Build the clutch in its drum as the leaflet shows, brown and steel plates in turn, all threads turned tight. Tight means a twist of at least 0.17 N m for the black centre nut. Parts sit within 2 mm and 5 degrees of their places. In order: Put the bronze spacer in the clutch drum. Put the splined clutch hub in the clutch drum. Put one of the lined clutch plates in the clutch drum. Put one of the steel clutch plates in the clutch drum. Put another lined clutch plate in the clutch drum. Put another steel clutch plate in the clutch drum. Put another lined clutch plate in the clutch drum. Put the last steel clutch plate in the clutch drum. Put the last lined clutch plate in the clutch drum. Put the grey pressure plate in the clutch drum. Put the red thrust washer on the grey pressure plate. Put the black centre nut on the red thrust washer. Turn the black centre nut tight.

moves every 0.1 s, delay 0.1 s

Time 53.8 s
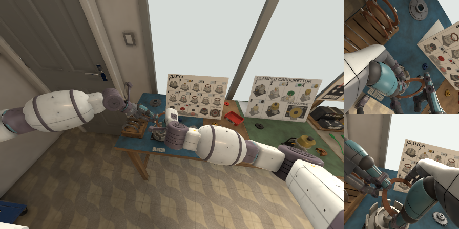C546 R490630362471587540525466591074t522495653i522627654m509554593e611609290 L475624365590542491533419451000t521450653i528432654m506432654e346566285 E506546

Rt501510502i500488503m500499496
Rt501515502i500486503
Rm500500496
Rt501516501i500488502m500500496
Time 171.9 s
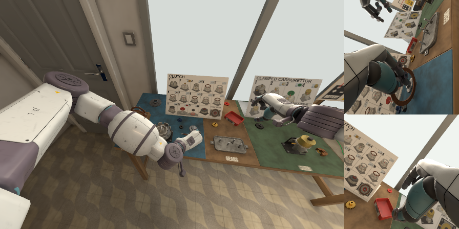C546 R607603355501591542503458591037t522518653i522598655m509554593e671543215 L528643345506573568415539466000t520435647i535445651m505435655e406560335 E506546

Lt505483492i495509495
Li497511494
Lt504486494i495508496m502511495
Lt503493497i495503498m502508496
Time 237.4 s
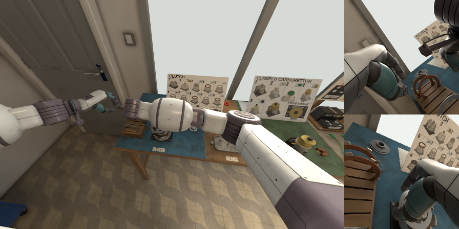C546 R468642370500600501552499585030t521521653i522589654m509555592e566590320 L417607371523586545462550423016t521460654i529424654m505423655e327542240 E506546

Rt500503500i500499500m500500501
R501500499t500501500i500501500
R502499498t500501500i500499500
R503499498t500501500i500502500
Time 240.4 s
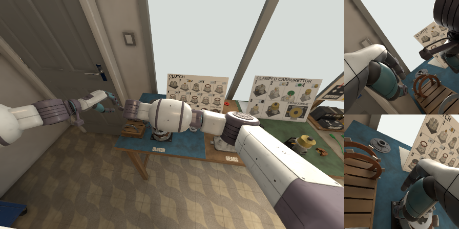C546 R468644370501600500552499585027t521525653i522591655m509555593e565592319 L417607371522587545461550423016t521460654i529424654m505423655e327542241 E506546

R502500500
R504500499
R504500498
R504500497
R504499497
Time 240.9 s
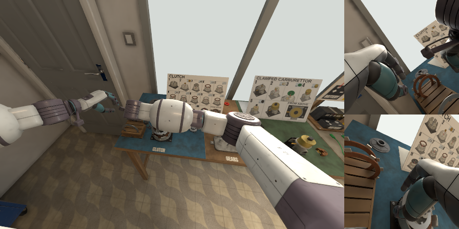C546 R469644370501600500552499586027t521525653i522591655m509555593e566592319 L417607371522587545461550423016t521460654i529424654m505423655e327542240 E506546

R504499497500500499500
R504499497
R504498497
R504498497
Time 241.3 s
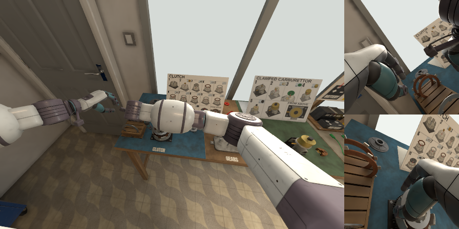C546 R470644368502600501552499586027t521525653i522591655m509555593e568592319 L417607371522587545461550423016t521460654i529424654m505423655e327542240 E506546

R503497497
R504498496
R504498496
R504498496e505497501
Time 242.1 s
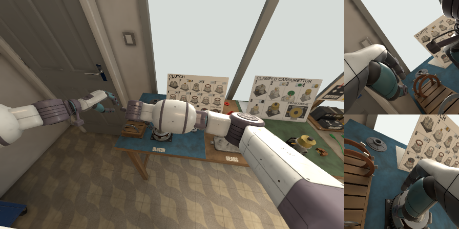C546 R472642367501600501552499585027t524525653i522591655m509555593e569592318 L417607371522587545461550423016t521460654i529424654m505423655e327542240 E506546

Rt494499500
Rt494499500
R500496500t497499500i500497500
R499488501t498502500i500498500
R505484509500497500500t500507499i501494499m500500498
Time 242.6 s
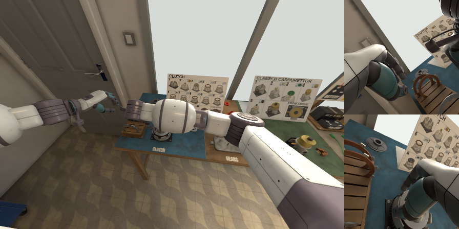C546 R472641367501600500552499585028t522524653i522590655m509555593e569592318 L417608371522587545461550422016t521460654i529424654m505423655e327542240 E506546

R518487520500493500500t501514498i502489498m500499496
R531493530500490501500t501515497i502487497e536484500
R538498534500488501500t499497501i499503501m500500502e543483497
R535502531500488501500t499493502
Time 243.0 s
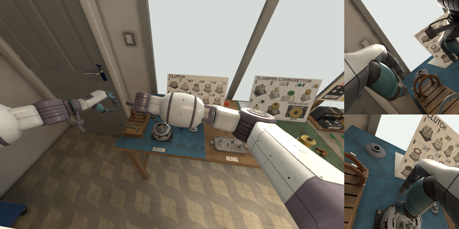C546 R480637376501600501543499590008t522538651i524578652m509554589e576587319 L417607371522587545461550423016t521460654i529424654m505423655e327542240 E506546

R525507521500491501500
R513512511t500497500
R505515504
R501512501
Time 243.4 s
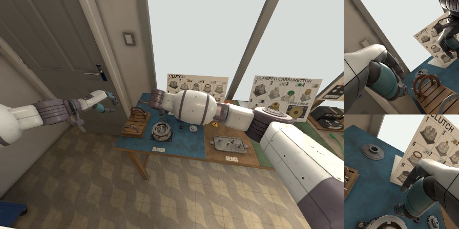C546 R488640384501600500534500594021t521529653i522587655m509554593e587584317 L417607371522587545461550423016t521460654i529424654m505423655e327542240 E506546

R500507500
hold
hold
hold
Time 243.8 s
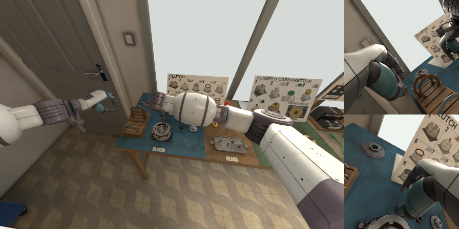C546 R489643384500600501534499594021t521529653i522587655m509554593e588586316 L417607371522587545461550423016t521460654i529424654m505423655e327542240 E506546

R499500499500499500500
R499500497
R499500496
R500500496
R500500496
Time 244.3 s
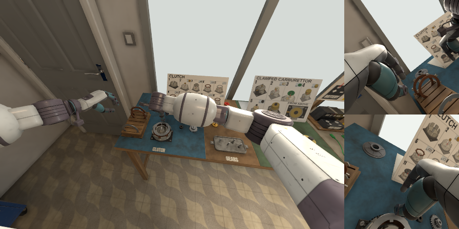C546 R488642383500600501533499595021t521529653i522587655m509554593e588586316 L417607371522587545461550422016t521460654i529424654m505423655e327542240 E506546

R499500496
R499500496
R499501496
R499501496
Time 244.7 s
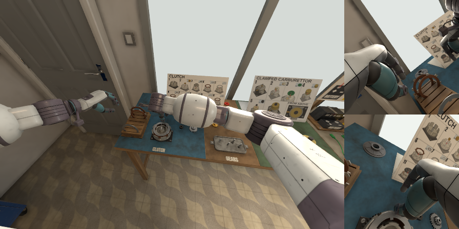C546 R488642382500600501533499594019t522531653i522587655m509554593e588587316 L417607371522587545461550422016t521460654i529424654m505423655e327542240 E506546

Rt499496501e500497501
R500500501e500500500
R501499502t498496501
Rt498497500
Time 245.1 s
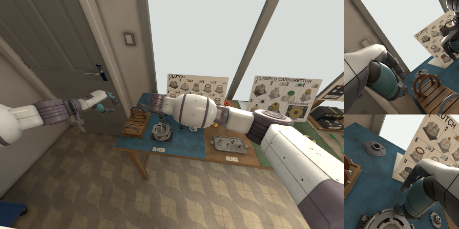C546 R488642381501600501533499594021t522529653i522587655m509554593e588587316 L417607371522587545461550423016t521460654i529424654m505423655e327542240 E506546

hold
Rt498498500
hold
R500498500
R500491501t497499500
R500480500
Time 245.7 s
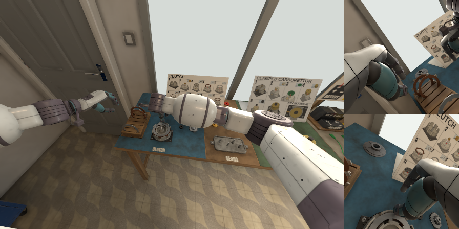C546 R488642381500600501533499594023t522527653i522587655m509554593e588587316 L417607371522587545461550422016t521460654i529424654m505423655e327542240 E506546

R500468495t498500500
R498466485t501501500e503486505
R494478469e503493502
R491492457e501503498
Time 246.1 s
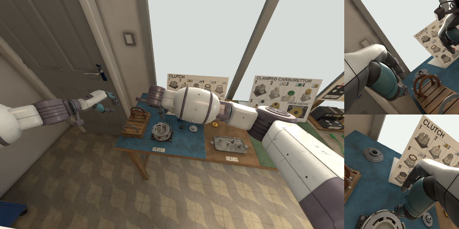C546 R487630377500600501533499594022t520528653i522587655m509554593e589583317 L417607371522587545461550423016t521460654i529424654m505423655e327542240 E506546

R491500453500499500500t501501500e499509496
R492504460e499509497
R496515474
R498522489
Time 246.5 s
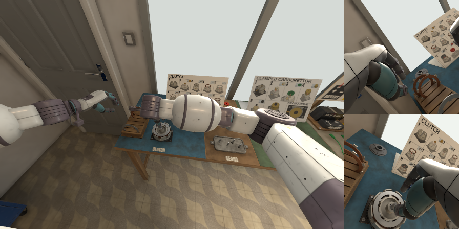C546 R484630360500600502532498595022t521528653i522587655m509554593e590585316 L417607371522587545461550423016t521460654i529424654m505423655e327542241 E506546

R499523498
R499517500
R500509500
hold
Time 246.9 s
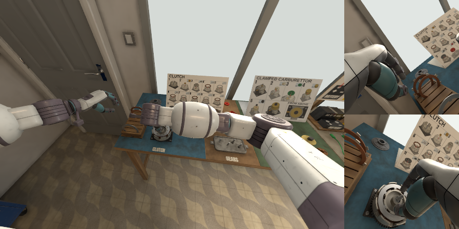C546 R484638358500600501532499595022t521528653i522587655m509554593e589590314 L417607371522587545461550422016t521460654i529424654m505423655e327542240 E506546

hold
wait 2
R500501500
R500502500
R500503500
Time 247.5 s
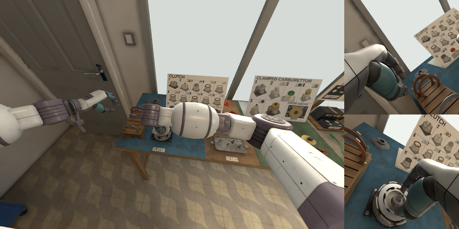C546 R484638359500600501532499595022t521528653i522587655m509554593e589590314 L417607371522587545461550422016t521460654i529424654m505423655e327542240 E506546

R500503500
R500503500
R500503500
R500503500
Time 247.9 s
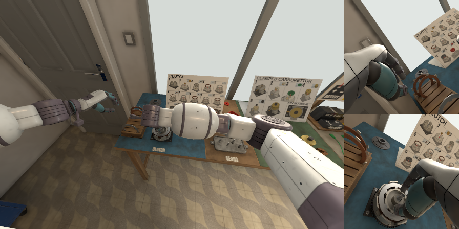C546 R484639359500600501532499595022t521528653i522587655m509554593e589591314 L417607371522587545461550423016t521460654i529424654m505423655e327542240 E506546

R500503500
hold
R500503500
R500503500
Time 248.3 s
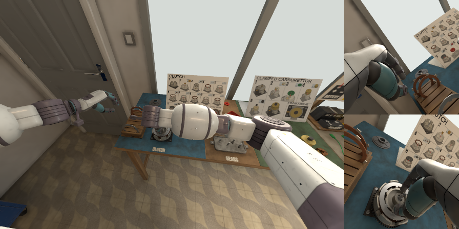C546 R484640359500600501532499595022t521528653i522587655m509554593e589591313 L417607371522587545461550423016t521460654i529424654m505423655e327542240 E506546

R500503500e500498501
R500502500
R501503500
R501504500
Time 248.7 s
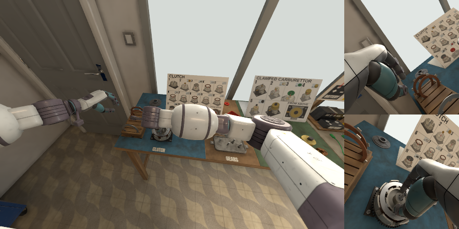C546 R483641359500600501532499595021t521529653i522587655m509554593e589591313 L417607371522587545461550423016t521460654i529424654m505423655e327542240 E506546

R500500500
hold
hold
hold
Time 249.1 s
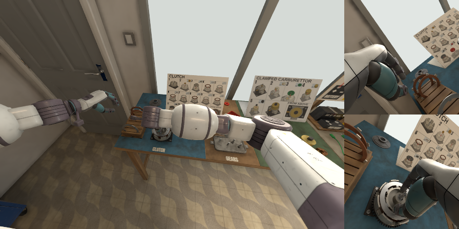C546 R484641359500600501532499595021t521529653i522587655m509554593e589591313 L417607371522587545461550422016t521460654i529424654m505423655e327542240 E506546

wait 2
R501500500500500499500t500496500i500503500
Rt500492500i499506500
Rt500491500
R500501500t500493500
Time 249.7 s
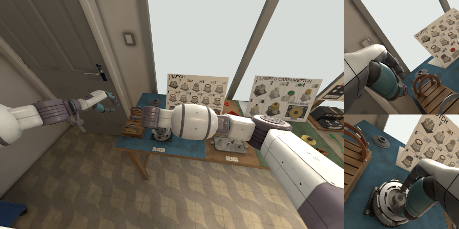C546 R484641359501600501532499595026t521526653i522590655m509554593e589591313 L417607371522587545461550423016t521460654i529424654m505423655e327542240 E506546

Rt500494500i500502500
R500500500500499500500t500499500
R500500500500497500500i500502500
R500500500500495500500
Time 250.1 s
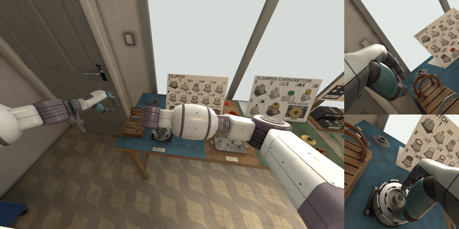C546 R484641359501600501531499595031t521521653i522592655m509554593e589591313 L417607371522587545461550423016t521460654i529424654m505423655e327542240 E506546

R500500500500494500500
R500500500500493500500t499500500i499502500
R500500500500493500500
R500500500500494500500i499503500
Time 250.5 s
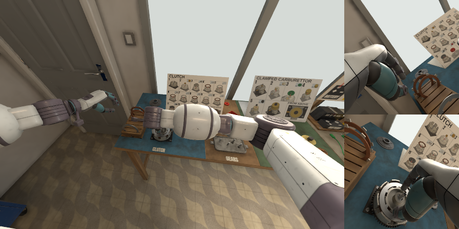C546 R484641359501600501524499597031t522522653i522593655m509554593e591590313 L417607371522587545461550423016t521460654i529424654m505423655e327542240 E506546

R500500500500494501500
R500501500500493501500
R501501500500493500500e508494499
R501501500500494500500t500499500
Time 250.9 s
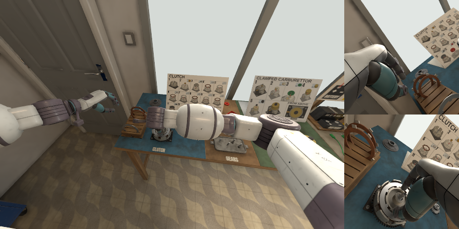C546 R484641358501600501514499599031t521522653i521594654m509554593e594589312 L417607371522587545461550423016t521460654i529424654m505423655e327542240 E506546

R500501500500494500500
R500501500500493500500
R500501500500493500500i500501500
R500501500500494501500
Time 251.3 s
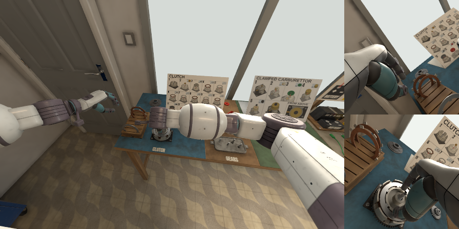C546 R484641359501600502505498600031t521523653i521594654m509554593e597587312 L417607371522587545461550422016t521460654i529424654m505423655e327542240 E506546

R500501500500494501500
R500500500500493500500i500500501
R500499500500493500500i500499500
R500499501500494500500
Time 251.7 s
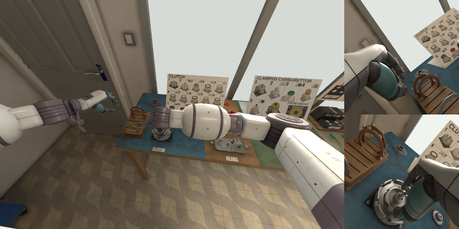C546 R484642358501600502496498600032t521522653i521595655m509554593e600586311 L417607371522587545461550423016t521460654i529424654m505423655e327542240 E506546

R501500501499494500500t500501500e507494500
R500500500500493500500
R500500500500494501500
R500500500500495501500
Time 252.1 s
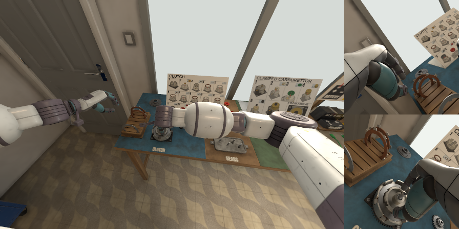C546 R484641359501600502486498599031t521522653i522594655m509554593e602584311 L417607371522587545461550423016t521460654i529424654m505423655e327542240 E506546

hold
hold
hold
Rt500502500i500497500
Rt500503500i500496500
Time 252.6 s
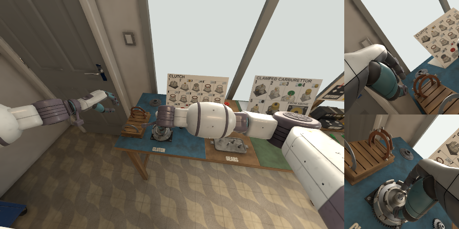C546 R484641359500600502482498598031t521522653i522594655m509554593e604583310 L417607371522587545461550423016t521460654i529424654m505423655e327542240 E506546

Rt500501500i500499500
Rt500501500i500499500
R500497500
R500491500
R500482500
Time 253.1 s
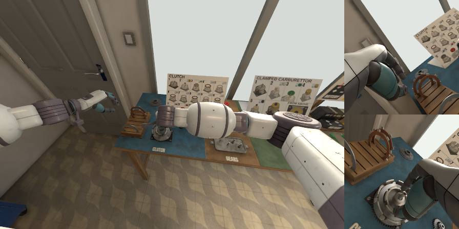C546 R484641359500600502482498598028t521524653i522591655m509554593e604583310 L417607371522587545461550422016t521460654i529424654m505423655e327542240 E506546

R500476500e500485505
R499476499
R499481499
R500490499
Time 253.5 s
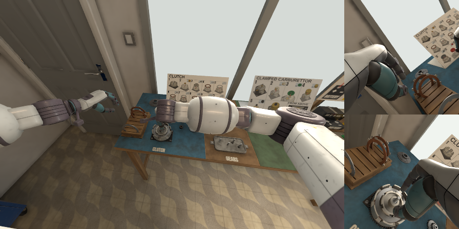C546 R484632359500600502482498598027t521525653i522591655m509554593e604579312 L417607371522587545461550423016t521460654i529424654m505423655e327542240 E506546

R500495501
hold
hold
hold
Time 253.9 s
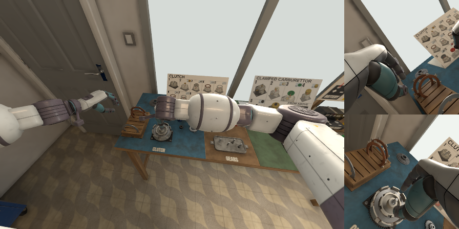C546 R484630358500600502482498598027t521525653i522591655m509554593e604578312 L417607371522587545461550422016t521460654i529424654m505423655e327542240 E506546

L500503506496499496500t500498500i500502501m501503500
L501506512493498493500t500496499i500501500m501502499
L501510518489498490500t500499500m500502500
L501511520487497488500i500501500
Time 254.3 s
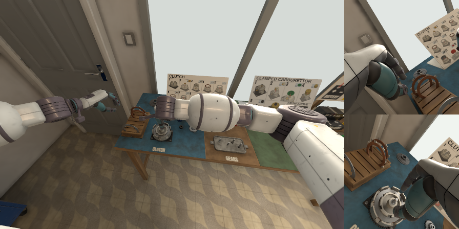C546 R484630359500600502482498598027t521525653i522591655m509554593e604578313 L417609374527588539466547419012t521458653i529425655m506425654e327543243 E506546

L501512521487497487500t500501500
L501512521487497487500
L501512521487497487500
L501511522486496487500
